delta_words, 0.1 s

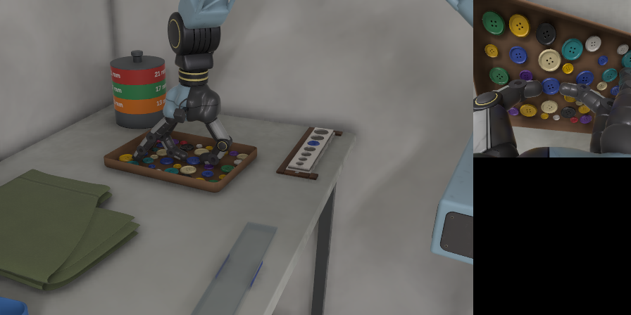R -94 469 1010, -4 100 2, -96 -5 26, 26, tips 0 -28 158, 30 115 164, 0 22 160, -30 116 164. Base. Camera 479, 0 42 91, 100 0 0

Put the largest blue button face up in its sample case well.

R up 6 tipaway 0 close 3t500501500i500500499m500497499r500500500
